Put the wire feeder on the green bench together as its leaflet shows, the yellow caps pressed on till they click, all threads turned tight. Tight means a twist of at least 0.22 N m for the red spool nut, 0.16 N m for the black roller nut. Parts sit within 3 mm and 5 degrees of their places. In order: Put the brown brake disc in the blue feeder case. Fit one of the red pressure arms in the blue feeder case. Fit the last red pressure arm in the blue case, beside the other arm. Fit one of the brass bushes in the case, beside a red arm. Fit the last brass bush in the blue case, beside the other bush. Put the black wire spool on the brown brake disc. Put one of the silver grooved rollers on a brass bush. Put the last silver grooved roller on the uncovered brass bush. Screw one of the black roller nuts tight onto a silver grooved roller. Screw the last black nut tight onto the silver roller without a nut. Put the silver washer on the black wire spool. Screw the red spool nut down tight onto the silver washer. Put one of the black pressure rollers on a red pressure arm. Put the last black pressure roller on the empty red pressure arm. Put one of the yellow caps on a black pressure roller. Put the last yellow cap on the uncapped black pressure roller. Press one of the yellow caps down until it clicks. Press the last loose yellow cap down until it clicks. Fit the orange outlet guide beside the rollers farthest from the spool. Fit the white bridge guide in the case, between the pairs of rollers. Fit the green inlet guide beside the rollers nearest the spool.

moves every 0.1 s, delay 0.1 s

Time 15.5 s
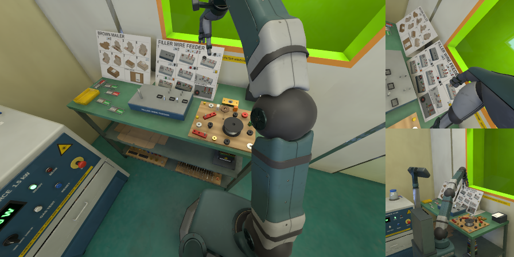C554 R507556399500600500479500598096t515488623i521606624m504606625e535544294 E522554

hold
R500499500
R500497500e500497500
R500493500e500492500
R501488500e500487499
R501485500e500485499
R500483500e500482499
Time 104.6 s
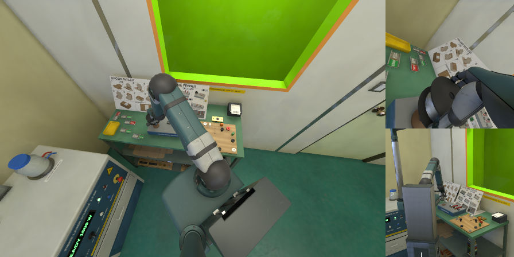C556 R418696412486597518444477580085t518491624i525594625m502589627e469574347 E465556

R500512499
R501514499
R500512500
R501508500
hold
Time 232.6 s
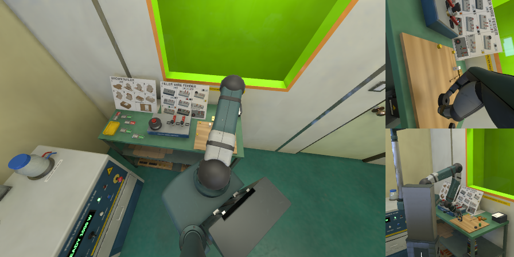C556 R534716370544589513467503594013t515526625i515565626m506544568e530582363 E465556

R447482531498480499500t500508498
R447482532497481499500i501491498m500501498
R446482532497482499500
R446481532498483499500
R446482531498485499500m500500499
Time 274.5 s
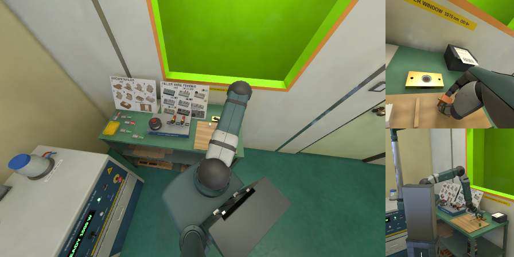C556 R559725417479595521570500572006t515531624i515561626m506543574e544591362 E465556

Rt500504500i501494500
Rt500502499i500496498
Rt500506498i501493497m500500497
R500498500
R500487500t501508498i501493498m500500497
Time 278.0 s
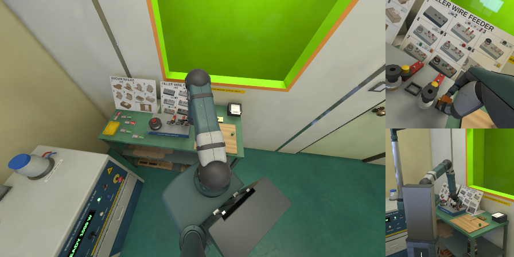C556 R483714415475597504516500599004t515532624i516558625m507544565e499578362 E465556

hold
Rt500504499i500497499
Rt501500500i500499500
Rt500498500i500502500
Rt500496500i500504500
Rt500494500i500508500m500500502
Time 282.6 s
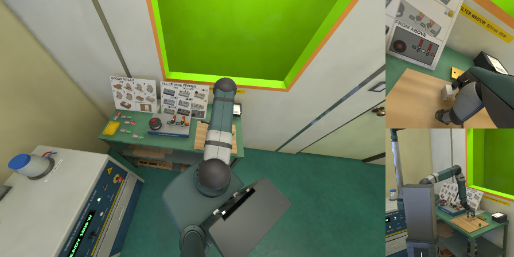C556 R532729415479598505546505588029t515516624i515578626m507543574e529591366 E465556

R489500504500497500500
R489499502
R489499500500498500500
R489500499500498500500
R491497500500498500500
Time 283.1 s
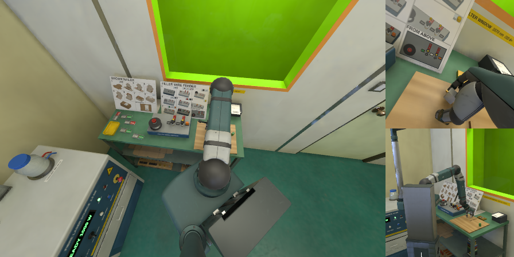C556 R526729416479598504543505590029t515516624i515578626m507543574e526591367 E465556

R497491503
R501485504
R501480503
R500482501
R500490500
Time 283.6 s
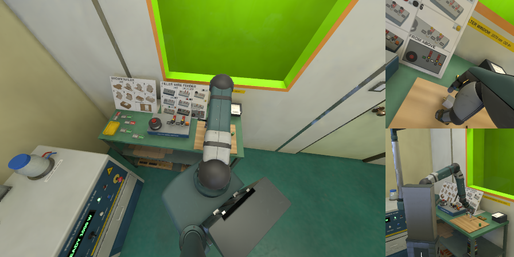C556 R525722417479598504542505591029t515516624i515578626m507543574e524586365 E465556

hold
hold
R497490497502501501500t500506500i500494500
R493480493504502502500
R489477488506504504500t500506500i500494500
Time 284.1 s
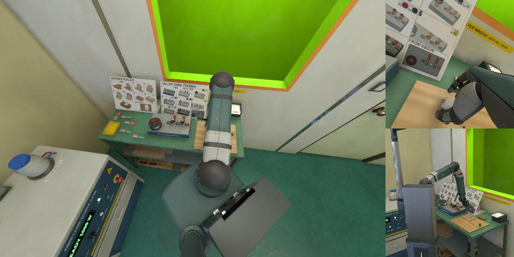C556 R524717416478597507543503590023t515520624i515574626m507543574e523580363 E465556

R487480486506504504500t500505500i500494500
R490488491504503503500t500504500
Rt500507498i501491498
Rt499502500i500499500
Ri500501500
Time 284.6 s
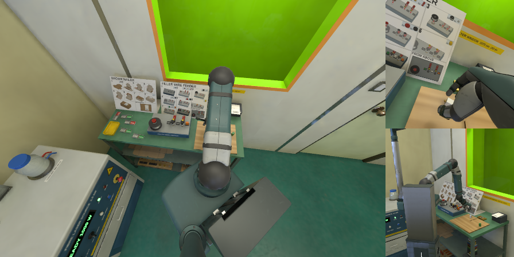C556 R520712412474596514547500588012t516527624i516565625m507543574e522576361 E465556

Rt500498501
hold
R503499502500499499500
R508498506499498498500
R513503510498498496500
R517512514497497495500
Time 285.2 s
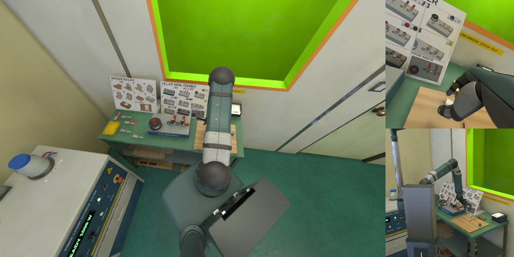C556 R522711413476596513546500589015t515526625i515568625m507543574e522576361 E465556

R516521513498497495500
R511525509499498497500
R506525504
R503522501
R501515500
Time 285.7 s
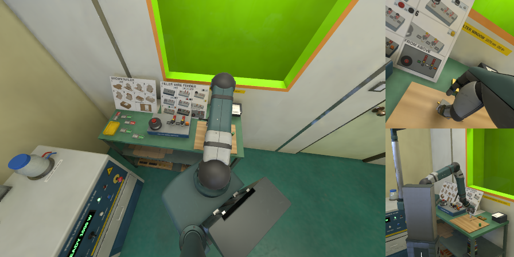C556 R528722418481598509542500591015t515526625i515568625m507543574e526587366 E465556

R500507500
R500502499
hold
hold
Rt500506500i500495500
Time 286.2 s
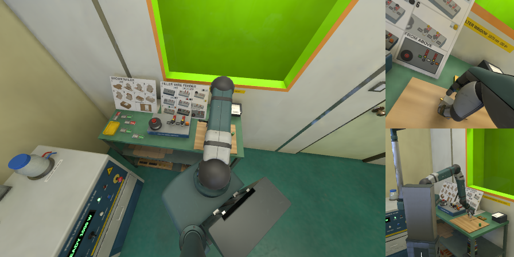C556 R528725418481598509542500591015t515526625i515568625m507543574e526589366 E465556

hold
Rt500506500i500495500
Rt500505500i500495500
Rt500505500i501495500
Rt500505500i501494500
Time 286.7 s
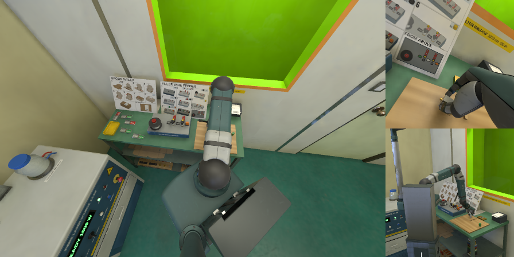C556 R528725418481598509542500591005t515533625i515562626m507543574e526589366 E465556

Rt500503499i501496499
Rt500506497i500493497m500500497
R500494500
R500482500t501509498i501492498m500500497
R492470500500498500500m500500497
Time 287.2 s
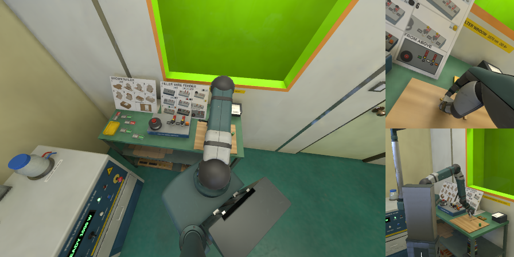C556 R528722418481598509542500591003t515533624i516560625m507543571e526586365 E465556

R479465500499497501500
R464466499499495502500m500500497
R452469499499493503500
R445472499499492503500m500500497
R442472499498492503500
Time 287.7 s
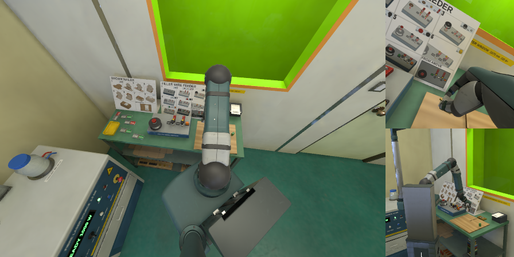C556 R510706418477597506533502594003t515534625i516560626m507544567e515571359 E465556

R442472499498492503500
R441472499499492503500m500501498
R441472499499492503500
R441471499498492503500
R442479498498492503500
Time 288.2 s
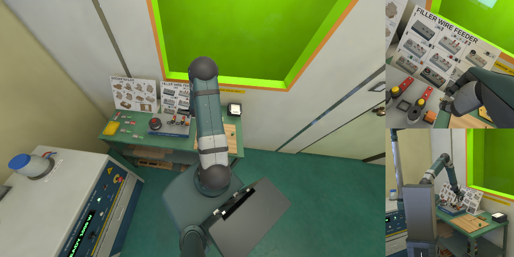C556 R484693417472596501521505598003t515534625i516560626m507545565e503562353 E465556

R444493498498493503500
R456514499498495502500
R474535500499497501500
R490546500
R497545499
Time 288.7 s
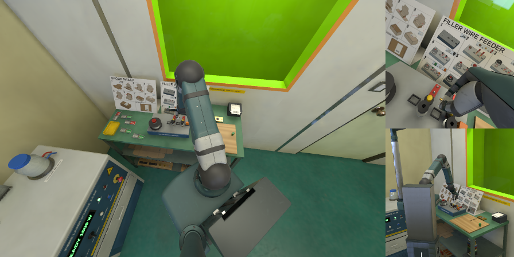C556 R464698417470595495511509599003t515534625i516560626m507545564e492565353 E465556

R500532499
R500516499
hold
hold
hold
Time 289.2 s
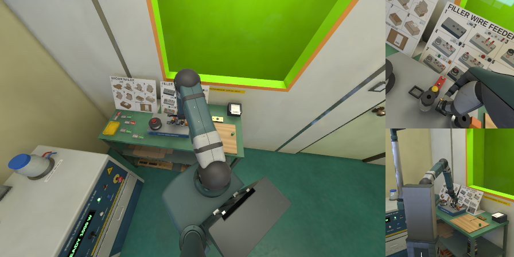C556 R463709417469595496511508599003t515534625i516560626m507545564e489576359 E465556

R501503500
R502507500
R501509500
R501509500
R500506500
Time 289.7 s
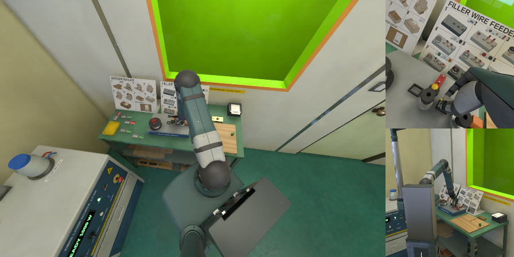C556 R463712417469595496511508599003t515534625i516560626m507545564e489578359 E465556

hold
hold
hold
Rt501504499i501496499
Rt500501500i500499500
Rt500498500i500502500
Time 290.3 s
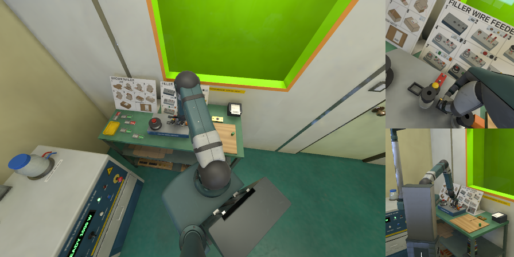C556 R463713417469595496511508599004t516534625i516561626m507545564e489579360 E465556

Rt500496500i499504500
Rt500493499i500507499m500500502
Ri500505499m500499505
Rt500497500i500502500m499500504
Rm499499507
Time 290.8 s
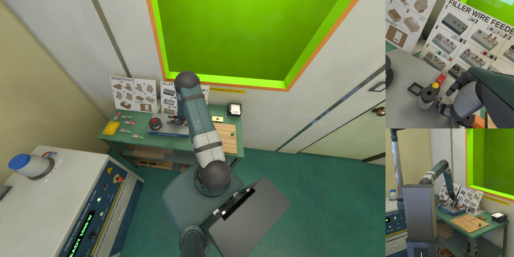C556 R463713417469595496511508599014t515527624i515567625m507544568e489579360 E465556

R500495500
R500487500
R500480500m500500502
R500478499
R500483499
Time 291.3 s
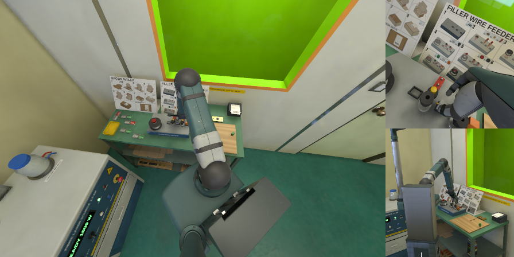C556 R463707417469595496511508599013t515527625i515567626m506543574e490575358 E465556

R500491500
hold
hold
hold
R507489498500500499500t500490500i500510500
R517480496500501498500t500489500
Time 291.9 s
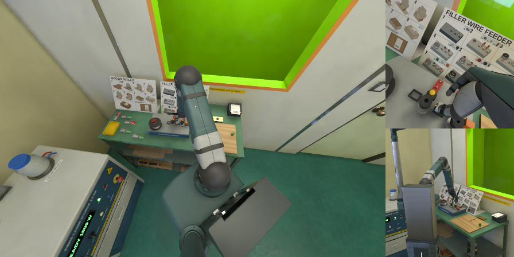C556 R464703417470595496511508599013t515527625i515567626m506543574e491570356 E465556

R536486493499502497500i500509499
R552501488498504495500
R562510487497505494500
R565511486497505494500
R565510486497506494500
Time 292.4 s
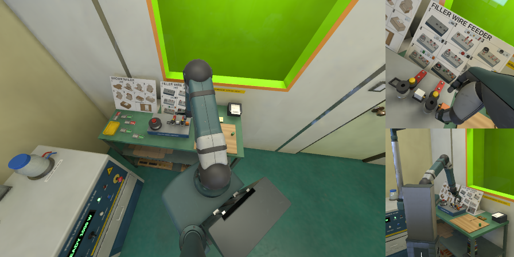C556 R483701412475597495517509598029t515516625i515577625m506543574e500566355 E465556

R565510486497506494500
R566510487497506495500
R567510487496507495500
R567510487496507495500
R567510486496507495500
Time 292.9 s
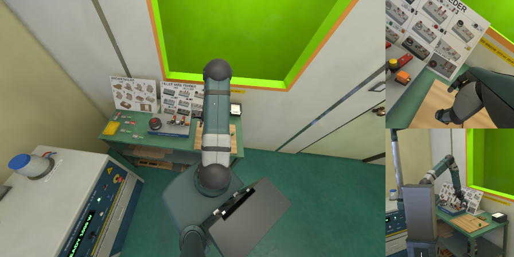C556 R519706404484598491530513595029t515516625i515578625m506543574e521567356 E465556

R568510486496507496500
R568510486495507496500
R568511486495507497500
R566510486495507497500
R558508487496506497500
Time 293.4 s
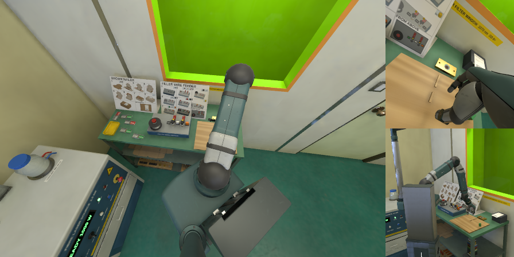C556 R552712397489598485542519589029t515516625i515578625m506543574e541571353 E465556

R548507489497504498500
R529504493
R512501497499501499500
hold
hold
